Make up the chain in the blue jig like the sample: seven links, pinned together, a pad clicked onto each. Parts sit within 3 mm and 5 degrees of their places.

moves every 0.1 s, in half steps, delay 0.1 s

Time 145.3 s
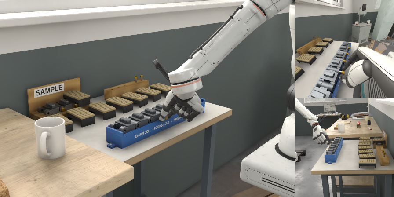C518 R519619561456580541568500574011t520544676i522589677m509564592r486558582l468559574e606505523

Rt501480500i499517499m499498509r500500504l501498505
Rt502487500i500501501m499499508r500500503
Ri500494501r500500503l500500503
Rt500499501i500492501r500500503
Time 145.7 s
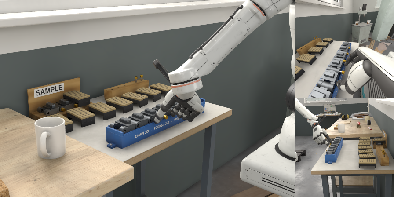C518 R518619561455580540568500574045t522520676i521609678m508562604r486557589l469557581e606505523

Rt499505501i500498500m500500501r500500504l501499503
R500500502t499507501i500497500
Rt499507500
Rt499507500
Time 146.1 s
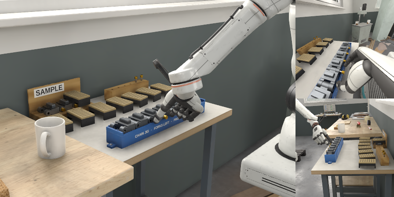C518 R518618560455580540567501574041t522521677i521606678m509561605r486557593l470556585e606505523

Rt499506500
Rt500506500
Ri501496499l500500499
Rt500508499i501491499m500501497r500501496l500500497
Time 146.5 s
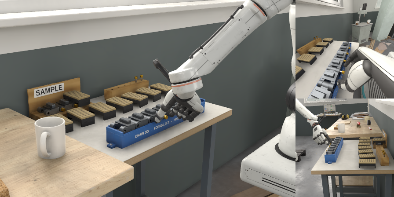C518 R518618560455580540567501574036t521526677i521605678m509561605r486557594l470556585e606505523

R504502501t501510498i501489498m500500495r500500496l501500496
R515500487497498495500t501510498r500500496l501501496
R521496472495494493500t500497501i499506501m500500503r500500503l500500503
R503494460497490495500m500500503r500500503l500500503
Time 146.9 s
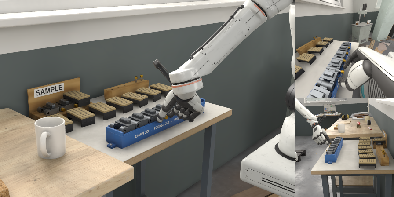C518 R520619558456581538566500575020t522536675i523594676m509561600r486557589l470556580e608504523

R479498456498486498500m500500503r500500503
R468500479498490500500m500500502r500500502l500500501
R470498508r500500501
R472498523
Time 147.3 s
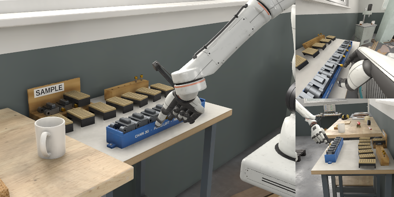C518 R516618551455582535561500579031t522530677i522603678m509561604r486557593l470556584e607505521

R474498525
R472498526
R465500529
R463500527i502503502
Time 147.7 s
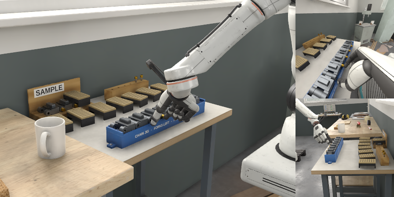C518 R514618554457583535563500578030t522529677i520601677m509561605r486557594l469556585e604506521

Ri502504502m500501501
R499502506500498500500i502504502 B500500500
Ri502504502
R498506510500494500500i502504502
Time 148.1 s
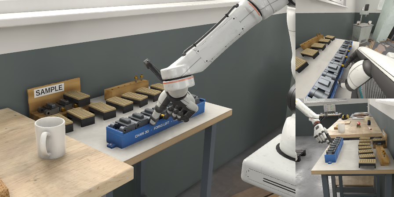C518 R514618554459584536566500575031t522529677i520602678m509561605r486557594l469556585e602506521

hold
Ri502506501
R494502507
R497502505i502506501
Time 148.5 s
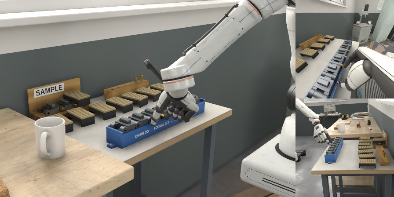C518 R514618554459584536566500576031t522529677i521601678m509562606r486557594l469556585e602506521

R497500503i502506501
R497500503i501506501
R499500504i501506501
R500500502
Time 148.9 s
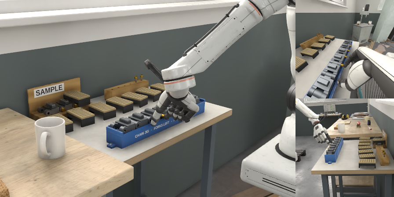C518 R514618554459584535565500576032t522529677i522603678m509562606r486557594l469556585e603506521

R500500500
R502500498i500505500
R511500494501492504500
R519494488503488507500
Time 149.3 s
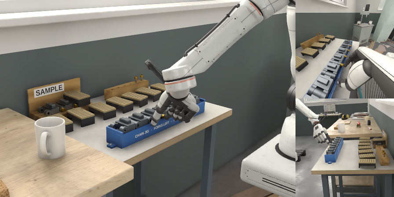C518 R514619553458584535564500577034t522529677i522607679m509562606r486557594l469556585e605505521

R519474488503492505500i499499500
R509452496502494498500i499496500
R500434518503490488500i499495500
R492430547505484479500i500497499
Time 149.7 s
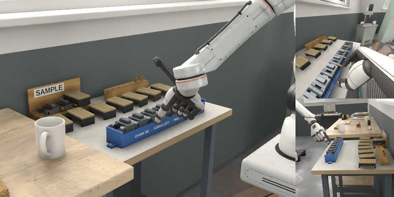C518 R517611551455583534558499581033t522529677i521606679m509562606r486557594l469556585e614503523

R476454581510474465500
R462482606512466456500
R456498617513464452500
R456500617514462454500
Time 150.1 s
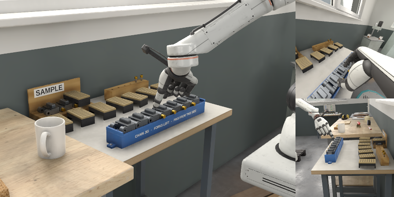C518 R513603566469590530540483590032t522529677i522603678m509562606r486557594l469556585e613503525

R456502617516460454500
R458502616516462454500
R456502617517462452500
R456502615514462454500
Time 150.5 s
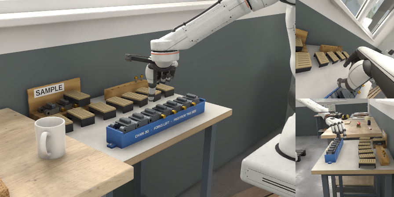C518 R504604592495594533503467594032t522529677i522603678m509562606r486557594l469556585e602506530

R456504615514460454500
R458504614516460454500
R458504616516458454500
R458506614514460456500
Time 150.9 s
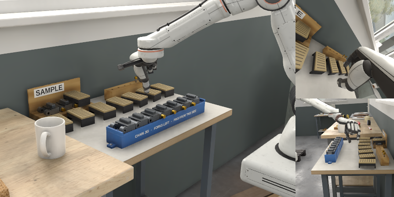C518 R495604621520587545458466584032t522529677i522603678m509562606r486557594l469556585e588513540

R458506614514460454500
R460506614516458454500
R461506612516458456500
R465508609513460458500
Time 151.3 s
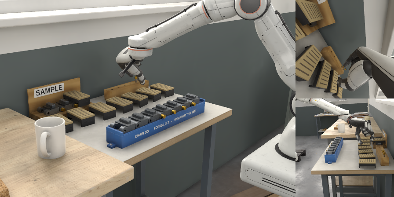C518 R487605643533574558429479567032t522529677i522603678m509562606r486557594l469556585e580520548

R472512598512466464500
R484514582510474474500
R497518561505484487500
R507518541503492497500
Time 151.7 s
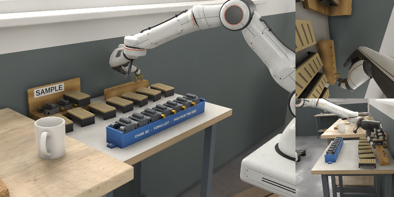C518 R481606665538559571412499547032t522529677i522603678m509562606r486557594l469556585e573529559

R510512521
hold
hold
hold
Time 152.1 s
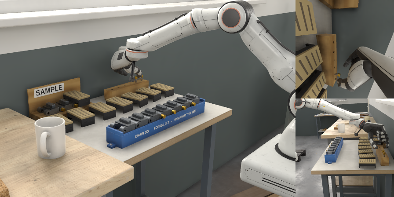C518 R482609671536558573410500544032t522529677i522603678m509562606r486557594l469556585e573531561

R508504510t500504499i500498500
R515508518t500510499i500492500
R518512522500502502500t500512500i500489500
R516514522t500510500i500489500
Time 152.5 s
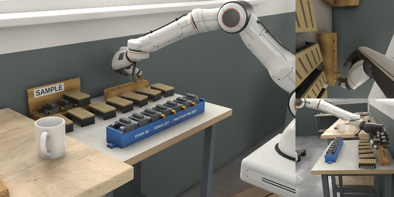C518 R484610673536558573410500544023t522536676i522599678m509562606r486557594l469556585e573531563

R514514520t499500500i500498500m500500499l501500500
R513512517t500504499i500495499m500500497r500500497l501500498
R508506510t500502500i500497500m499500500r499500500l501500500
R503502503t500502500i500497500m500499500r499500500
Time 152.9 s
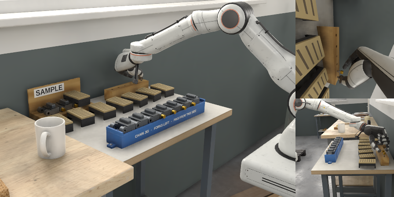C518 R486613677536558573411499545015t522541676i522592678m509562605r486557593l470556584e573532565

Rt499499501i499501501m500500502r500500502l500500501
Rt500501500i500499500m500500501r500500501
Rt500505499i500495499m500500498r500500498l500500498
Rt500504500i500495500m500501500r501500500l501500500
Rt500503500i500496500m500500501r500500501l500500501
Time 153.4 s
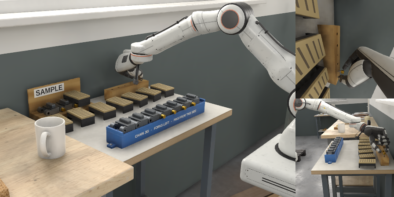C518 R486614677536558573411499545009t522544676i522588678m509562605r486557593l470556584e573533565

Rt499502501i500497501
Rt500503500i501495500
Rt500504500i501495500
Rt500505500i501494500l501500500
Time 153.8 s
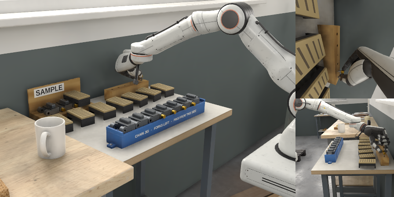C518 R486614677536558573411499545003t521548677i522583679m509562606r486557594l469556585e573533565

Rt500501499i500498499
Rt501505498i501494497m500500498r500500498l501500498
Rt501509497i501491496m500499495r500500496l501500496
Rt501510497i501491497r500500496
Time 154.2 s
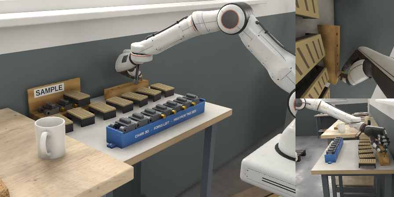C518 R486614677536558573411499545001t521549676i523581678m509562605r486557594l470556585e573533565

Rm500500495r500500496l501501496
Rm500500495r500500496l501501496
Rr500501496
Rm500500496r500501496l500501497
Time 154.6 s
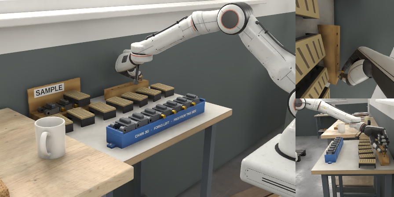C518 R486614677536558573411499545000t522550676i523580678m509561599r486557588l470557579e573533565

Rm500500496r500501496l500501497
R502494500
R502474500m500500496r500501496l500501497
R503448497
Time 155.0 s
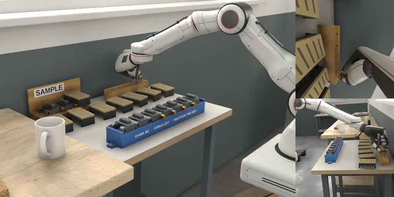C518 R486613677536558573411499545000t522550676i523580678m509562594r486558583l470558575e574532565

R506420483499504506500m500501497r499502498l500501498
R513408462497512514500
R522434427496522528500m500502498r499502499
R531474396491532539500
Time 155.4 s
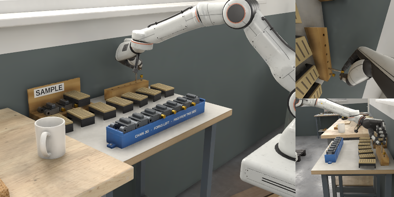C518 R488597671535562570414492550000t522551676i523580678m509563591r486560580l469559573e580523557

R534500383491536541500
R537504381490538543500
R537506381490538543500
R539506380490538543500
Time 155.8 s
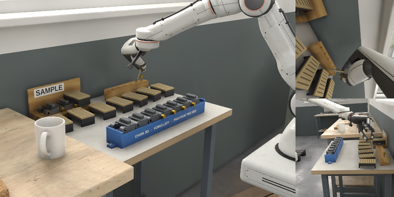C518 R493597649530575560432473568000t521551676i523580678m509564590r485560580l469559573e587515548

R539508382489538541500
R539508380488538543500
R539508380488538543500
R541510380489538541500
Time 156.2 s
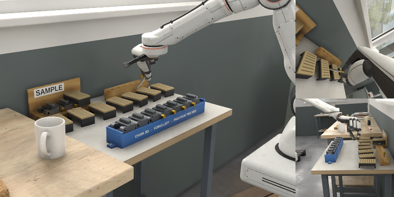C518 R501599618513587547469459586000t521551676i523580678m509564590r485560580l469559573e598508535

R541510380489536541500
R540510378488536543500
R539510382487536542500
R541512380487538542500
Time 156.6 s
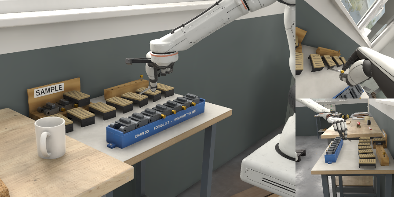C518 R507601595497591541502459591000t521551676i523580678m509564590r485560580l469559573e604506529

R541512378487536542500
R540512378488536543500
R540512376488536543500
R540514378487536542500
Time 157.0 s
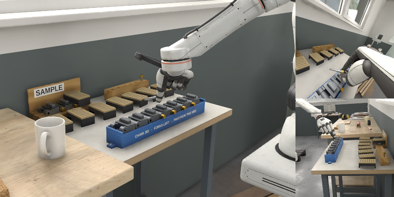C518 R514603568476589538538473588000t521551676i523580678m509564590r485560580l469559573e610504524

R538518385487534540500
R531526398488530536500
R517542432490522525500
R503556468493512513500
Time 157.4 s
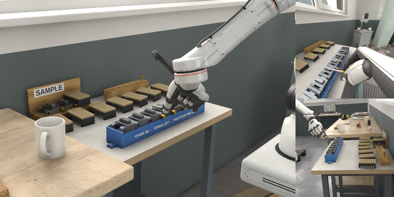C518 R520607543458581541564494577000t521551676i523580678m509564590r485560580l469559573e611504520

R493558494495504505500
R492548507
R496526507
R502508502
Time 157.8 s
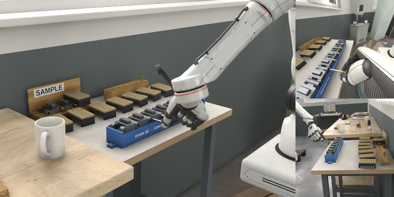C518 R519618539455579542568500573000t521551676i523580678m509564590r485560580l469559573e603506516

hold
R502498500498500500500
hold
hold
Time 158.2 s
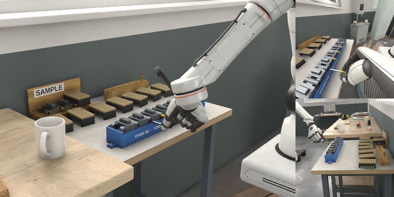C518 R519619539456580541568501573000t521551676i523580678m509564590r485560580l469559573e603506516

R502498502502496502500
R501498504503494503500
R499498504503496503500
R495498505
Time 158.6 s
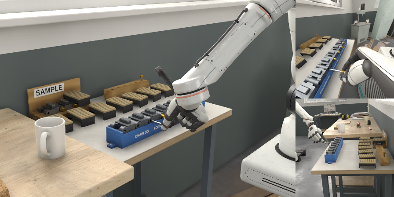C518 R519619540454579541567501575000t521551676i523580678m509564590r485560580l469559573e604506517

R492498510
R489498512
R494500507
hold
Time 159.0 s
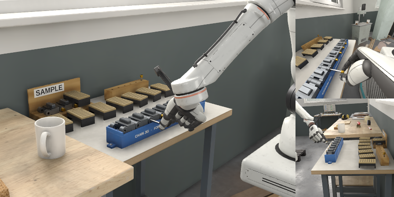C518 R517619541453578541566500575000t521551676i523580678m509564590r485560580l469559573e603506517

R502498502
hold
hold
hold
R492498508
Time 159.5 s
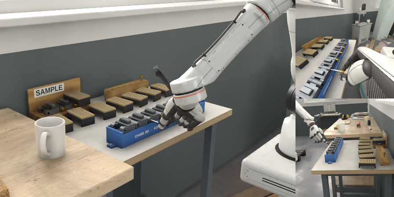C518 R517619542453578541566500575000t521551676i523580678m509564590r485560580l469559573e602506517

R482498518
R476500523
R474500525
R476498523
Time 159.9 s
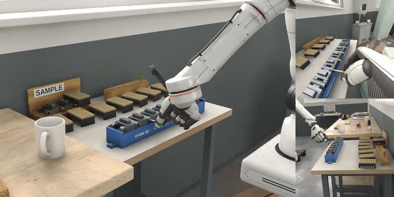C518 R513619545453578541566500575000t521551676i523580678m509564590r485560580l469559573e600507517

R479498520
R489498512
hold
hold
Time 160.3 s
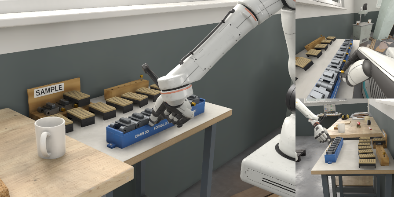C518 R509619549454579541566500575001t521550676i523580678m509564590r485560580l469559573e598508518

Rt500504499i501495499
Rt500499500i500499500
Ri500501500
Rt500499500i500502500
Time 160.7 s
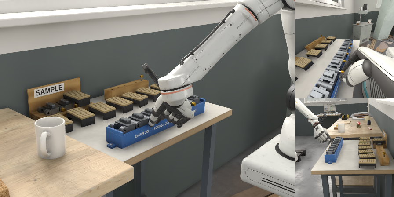C518 R509619549453578541566500575002t521549676i523580678m509564589r485560580l469559573e598508518

Rt500499500i499503500
Rt500498500i499504500
Rt500491500i498512500m500498504r500499502l501498503
Rt501486500i499519499m500499505r500497509l501496505
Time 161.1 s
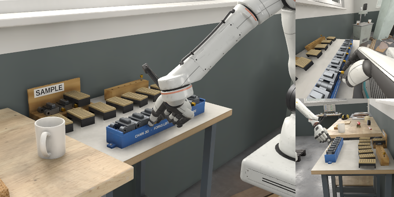C518 R509619549453578541566500575006t521547676i522584678m509564590r485560580l469559573e598508518

Rt500484500i499524499m500499510l501498508
Rt500490500i500512500m499500507r500499504l500500505
Ri500502501m499500508r500500503l501500503
Rm500500506r500500503l500500502
